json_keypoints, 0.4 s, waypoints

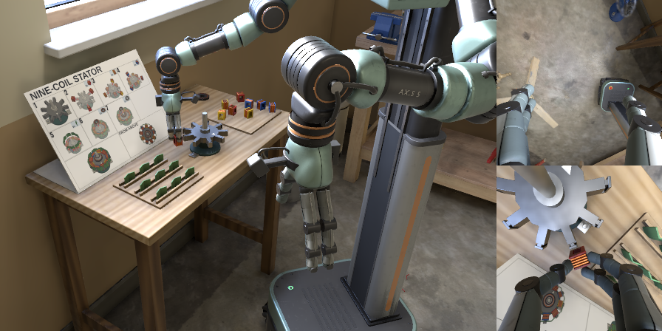R 518 -284 72, -3 4 -100, 12 99 4, 15, tips 0 -17 145, 12 19 147, -12 10 144. L 465 547 375, 0 0 -100, 0 -100 0, 126, tips 0 75 145, 12 -74 147, -12 -74 147. Base. Camera 711 1052 835, -26 -80 -54, -96 29 4
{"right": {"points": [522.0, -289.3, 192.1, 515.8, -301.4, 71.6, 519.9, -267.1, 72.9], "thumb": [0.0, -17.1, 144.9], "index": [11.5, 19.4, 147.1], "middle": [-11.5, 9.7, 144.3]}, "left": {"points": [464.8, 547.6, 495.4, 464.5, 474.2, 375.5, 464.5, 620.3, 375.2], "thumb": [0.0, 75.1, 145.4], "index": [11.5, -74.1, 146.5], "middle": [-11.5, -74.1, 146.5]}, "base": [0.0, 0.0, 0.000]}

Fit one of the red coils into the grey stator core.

{"right": {"points": [512.6, -294.0, 192.7, 508.3, -298.5, 72.4, 510.9, -278.2, 73.3], "thumb": [0.0, -11.1, 142.7], "index": [11.5, 7.5, 143.1], "middle": [-11.5, 10.3, 144.2]}, "left": {"points": [464.7, 547.4, 495.4, 464.6, 474.2, 375.5, 464.6, 620.3, 375.3]}, "base": [0.0, 0.1, 0.000]}
